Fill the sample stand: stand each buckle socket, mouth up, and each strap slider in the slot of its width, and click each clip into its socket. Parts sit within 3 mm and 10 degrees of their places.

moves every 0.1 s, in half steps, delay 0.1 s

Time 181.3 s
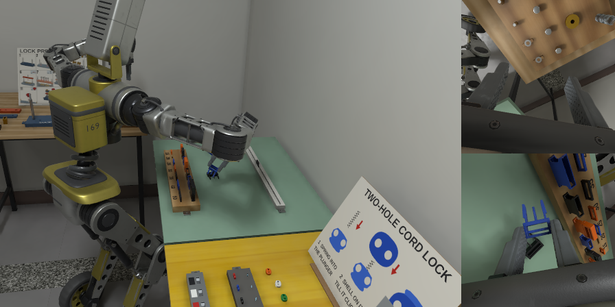C527 R491678575451587507413452487030e507617501 L381647707500600500553500585070e320617677

R442488559539412509500
R442488559541414511500
R442486557542414513500
R442486557544416514500
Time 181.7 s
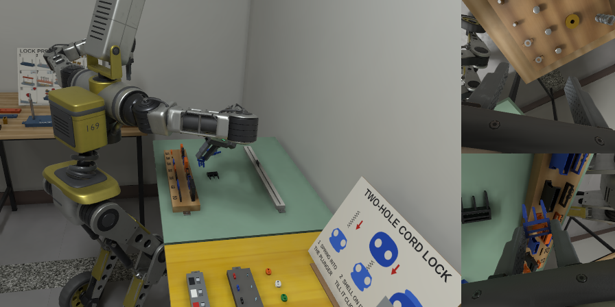C527 R478676587443582497446460426030e515613519 L381647707500600500553500585070e320617677

R440488558546418516500e518496592
R442488557547420519500e513498589
R450490550543430520500
R460496540535444516500
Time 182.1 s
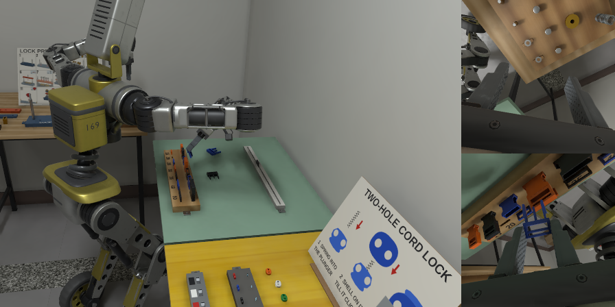C527 R466673599437577488501486401030e518613537 L381647707500600500553500585070e320616676

R471508528526462512500
R482518516517476508500
R492520508507488504500
R500516502
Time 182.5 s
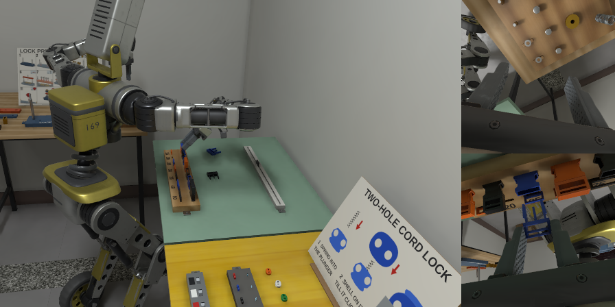C527 R462676603435574485522500402030e518617545 L381647707500600500553500585070e320617676

R502510500
hold
hold
hold
R500504500500502500500
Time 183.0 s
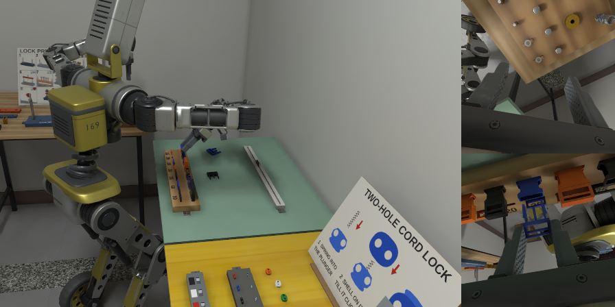C527 R462677603435575485522500402030e518618545 L381647707500600500553500585070e320617676

R500510500
R500512500500502500500
R500510500
R500506500
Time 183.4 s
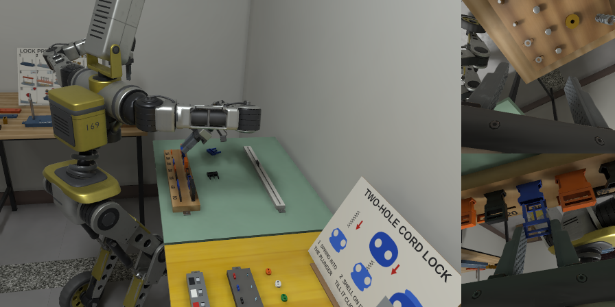C527 R462679603435574486521500402030e518619545 L381647707500600500553500585070e320617676

R500504500
R498504500
R494502499500500502500
R498502500497500512500
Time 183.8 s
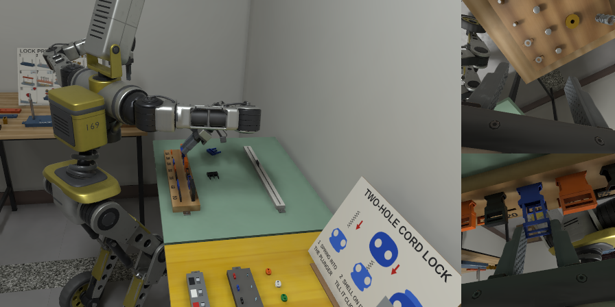C527 R462680603434574486521500402030e518619545 L381647707500600500553500585070e320617676

R504502501495500521500
R508502502494500527500
R508502502493500529500
R510504502493500529500
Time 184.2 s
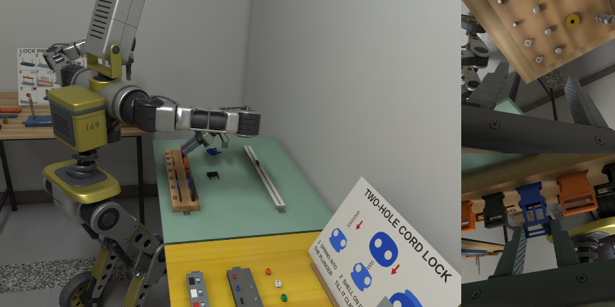C527 R463680604422561484521500402030e518624545 L381647707500600500553500585070e320617676

R510504502494500525500
R506506501
R502506500499500504500
hold
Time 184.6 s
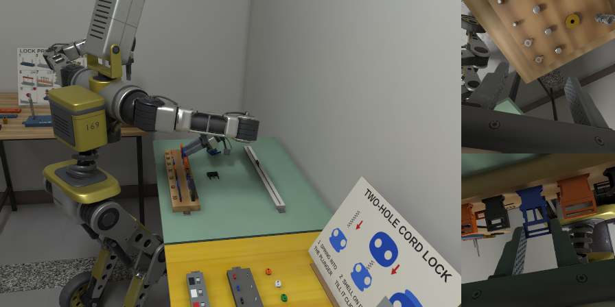C527 R465681604416551482521500402030e517628547 L381647707500600500553500585070e320617676

R500502500
hold
hold
R500504500
R500508500
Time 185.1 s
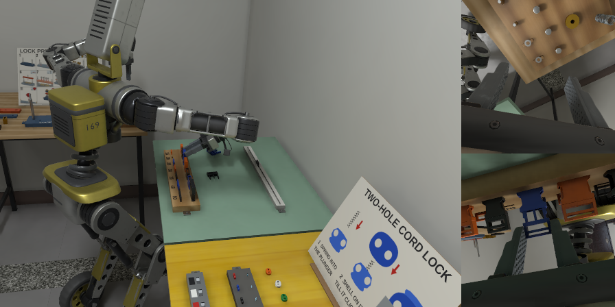C527 R464682604416551482521500402030e517628547 L381647707500600500553500585070e320617676

R500510500
R500510500
R500512500
R500512500
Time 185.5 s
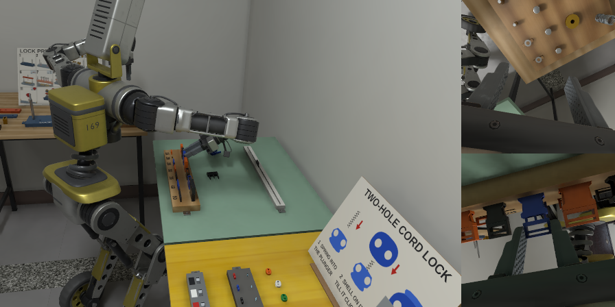C527 R464684604416551482521500402030e517629547 L381647707500600500553500585070e320617676

R500514500
R500514500e501498506
R500518500
R500520500
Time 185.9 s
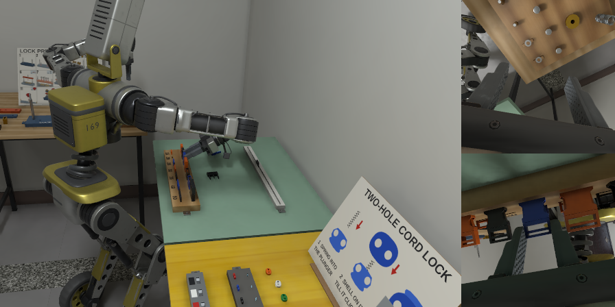C527 R464685604415549482521500402030e517629548 L381647707500600500553500585070e320617677

R500522500
hold
hold
R498512498
R498504498501502494510
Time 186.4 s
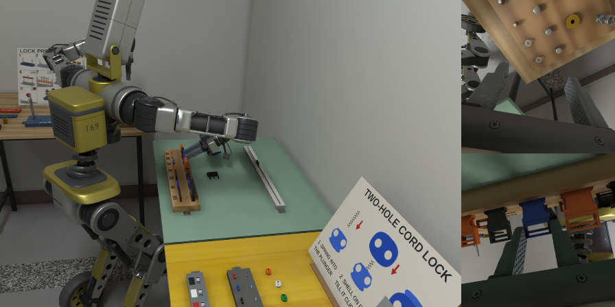C527 R464685604415549482521500402030e517629548 L381647707500600500553500585070e320617677

R498502498501500496509
hold
R500498500
R502496502
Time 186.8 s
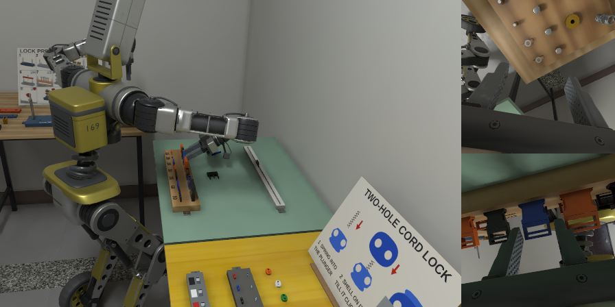C527 R464685604415550482521500402039e517629548 L381647707500600500553500585070e320617677

R510488502
R518476504
R527466506498502498500
R535466508495504495500
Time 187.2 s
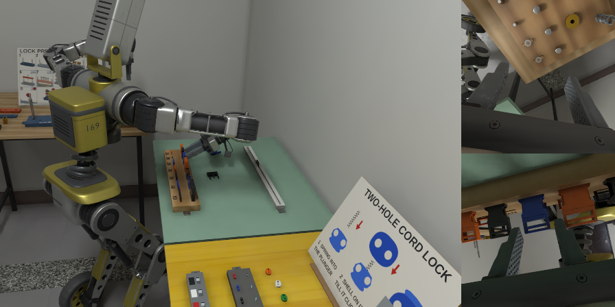C527 R467682604416551482521500402039e517627547 L381647707500600500553500585070e320617677

R545480508487510485500
R555498510479518473500
R575508513468530458500
R595512515462542449478e501452504 Le500502500
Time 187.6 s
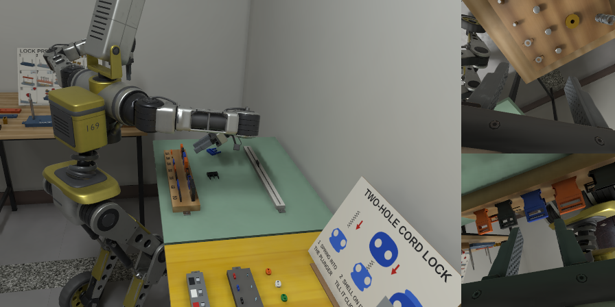C527 R477678606422561484510486401039e518621547 L381647707500600500553500585070e320617677

R611512517460554442500
R617512518463560438500
R621512519468566440500
R621512519474570441500
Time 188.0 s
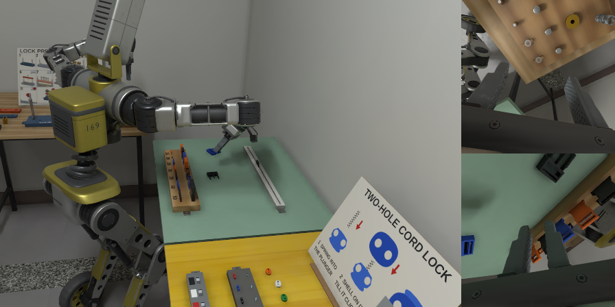C527 R501681610448585489461465415017e517612548 L381647707500600500553500585070e320617677

R621510519482574441500e494462507
R619508518488572444500
R607504516494566452500
R587504513500556461500e500498502
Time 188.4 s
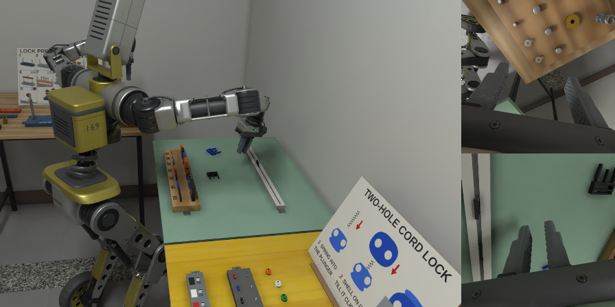C527 R526683613482598496413483453017e516606550 L381647707500600500553500585070e320617677

R561504510504540472500e502508498
R538504506502524482500
R518500504502512490500
hold
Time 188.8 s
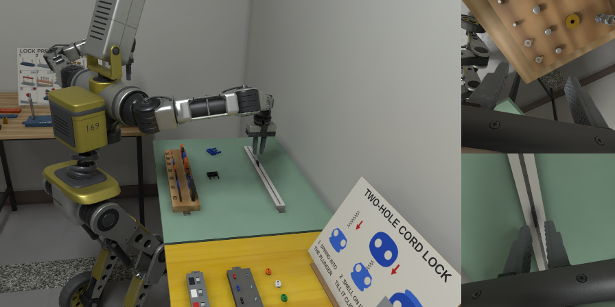C527 R538683615500600500403500478017e516606550 L381647707500600500553500585070e320618677

R498500500500500500500
R498502500
hold
R500500500
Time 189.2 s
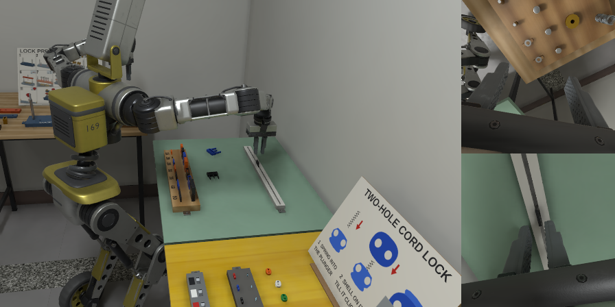C527 R538683615500600500402500478017e516606550 L381647707500600500553500585070e320618677

R500504500
R500514500
R500530500
R500546500
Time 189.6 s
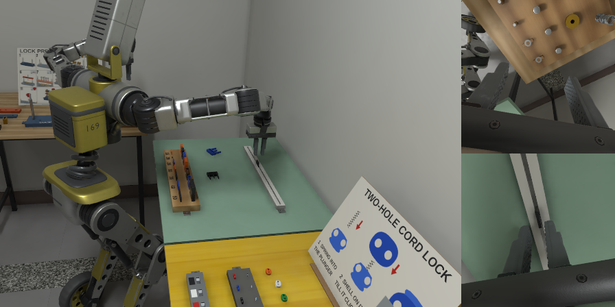C527 R538686615500600500402500478017e517608550 L381647707500600500553500585070e320618677

R500550500
R500538500
R500522500
hold
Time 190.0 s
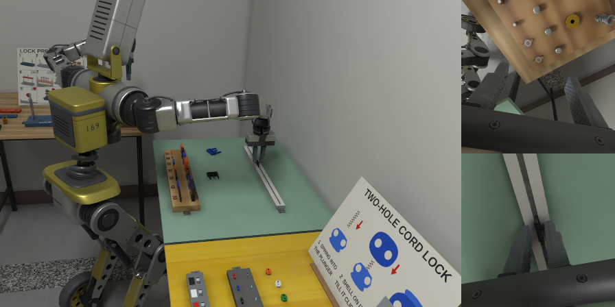C527 R538695615500600500402500478017e517612552 L381647707500600500553500585070e320618677

hold
R500500500500500500482
hold
R500500500
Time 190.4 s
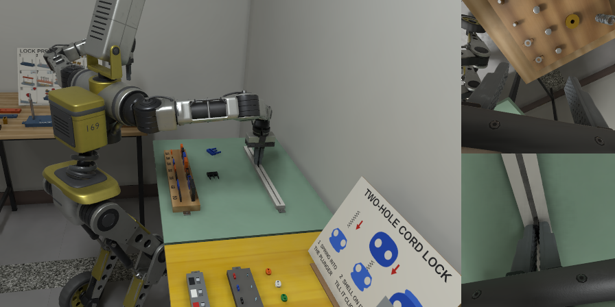C527 R538695615500600500402500478003e517612552 L381647707500600500553500585070e320618677

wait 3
R500488500
R500472500
R496454501
R485444501500500502500
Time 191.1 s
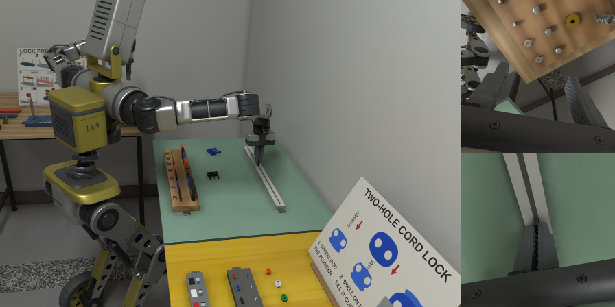C527 R538691615500600500402500478003e517609551 L381647707500600500553500585070e320618677

R466450498499500504500
R443466498501500506500
R416478498500500510500e498476483
R394480497499500512500
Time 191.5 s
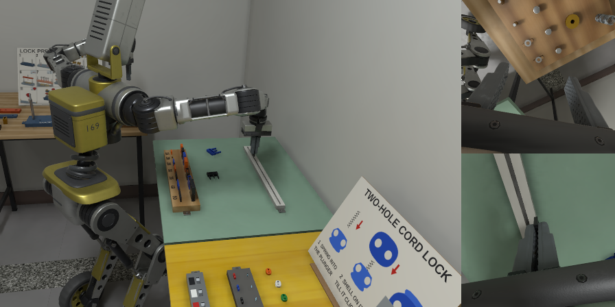C527 R529682615497600500402498478003e516604547 L381647707500600500553500585070e320617677

R378482497501500515500
R372484496501500515500
R370488496500500516500
R367490497500500516500e496488509
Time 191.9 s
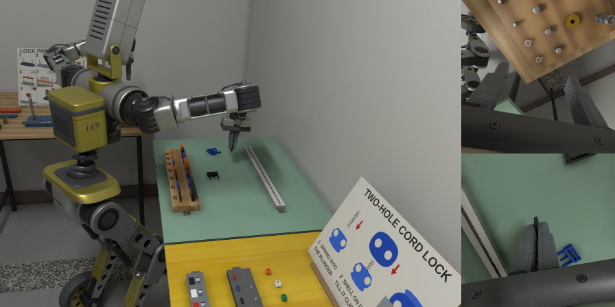C527 R503678614488599501403488478003e516601546 L381647707500600500553500585070e320617677

R367494497501500515500e496490520
R370498496501500515500e494490527
R372502496502500517500e492494537
R378504497503500515500
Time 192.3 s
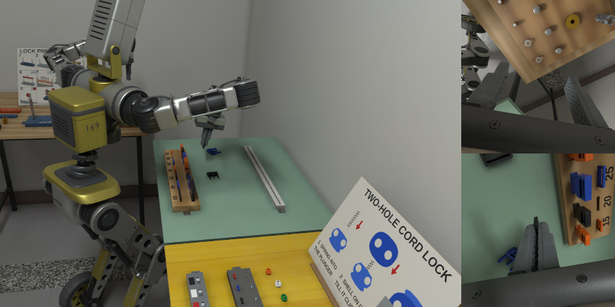C527 R476677614477597501405478478003e515599551 L381647707500600500553500585070e320618677

R394510497501500513500
R415518497500500510500
R443536500500500508500
R467548501
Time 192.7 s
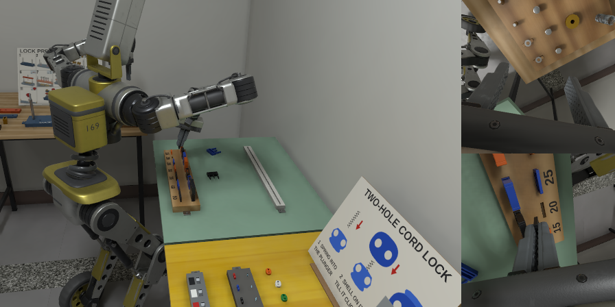C527 R455680613470595502407471478003e513601561 L381647707500600500553500585070e320617677

R486544499502500502500
R496532499
R500516500
hold
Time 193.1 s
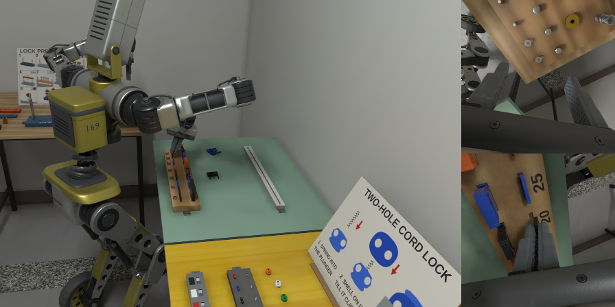C527 R452688613468595502407469478003e513605564 L381647707500600500553500585070e320617677

R502500500
hold
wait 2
R502506500
R502512502
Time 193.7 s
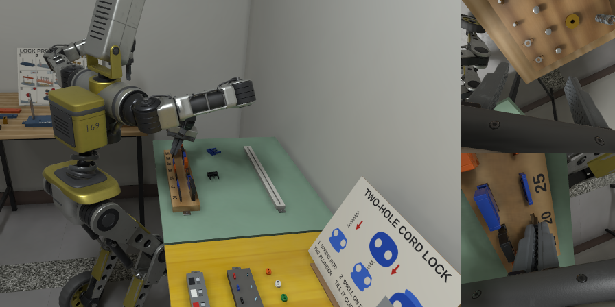C527 R452689613468595503407469478003e513605564 L381647707500600500553500585070e320617677

R500512502
R500508500
R500506500
R500504500
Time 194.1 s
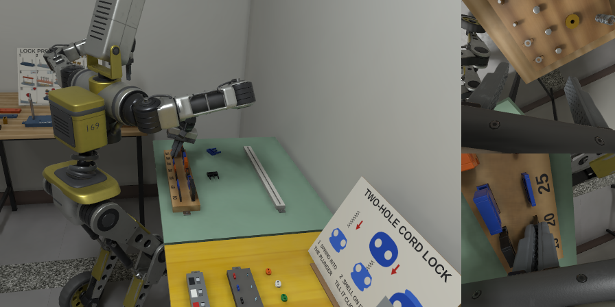C527 R452691613468595502407469478003e513606564 L381647707500600500553500585070e320617677

R503504497
R508502493500500498500
R505502495499500487500
R503502497495500474500e474462545
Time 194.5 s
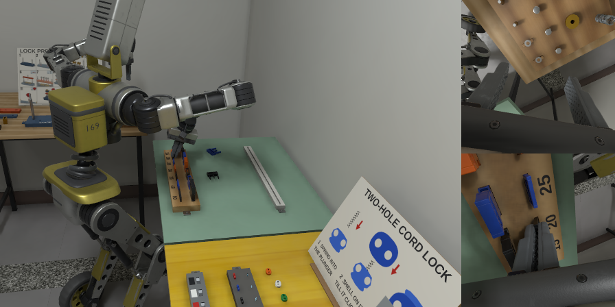C527 R452691613470595503407472478003e513605565 L381647707500600500553500585070e320617677

R501504496495500466500
R500504498495500466500
R500504498497500469500
R500506498498500473500
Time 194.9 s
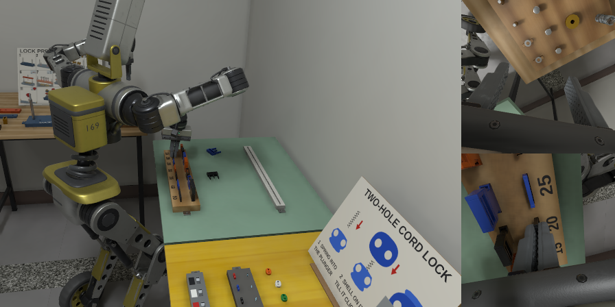C527 R452692613493600501403493478003e505597577 L381647707500600500553500585070e320617677

R500508498498500483500
R500508498
R500506498
hold
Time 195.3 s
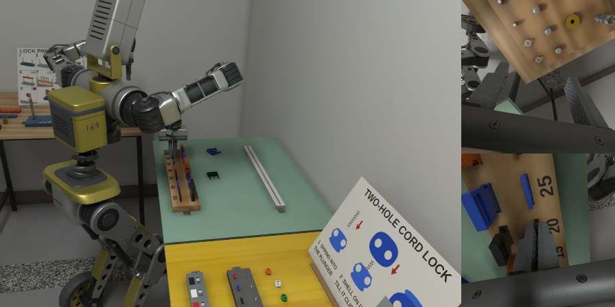C527 R451693613500600500402500478003e501597581 L381647707500600500553500585070e320617677

hold
hold
R500502498500500500510
R500498498500500500508
R500488498
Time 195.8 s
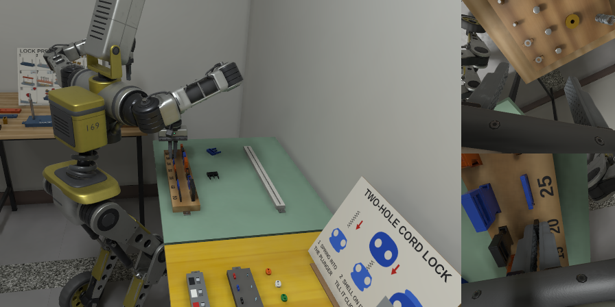C527 R451693613500600500402500478011e502597581 L381647707500600500553500585070e320617677

R500474502
R502462500498500500500
R511456496496500499500
R526450492490498498500
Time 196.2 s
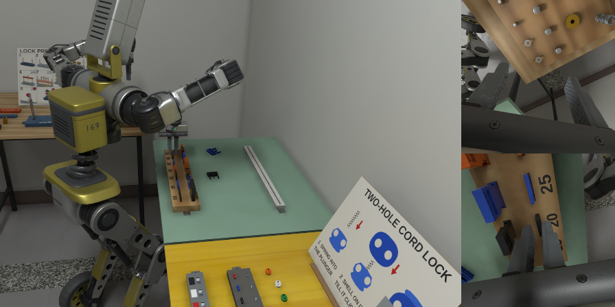C527 R452686613500600499402500478011e502593578 L381647707500600500553500585070e320617677

R548448486483498494540
R572450479473496492540
R590458471465494490522
R602482467461494489500
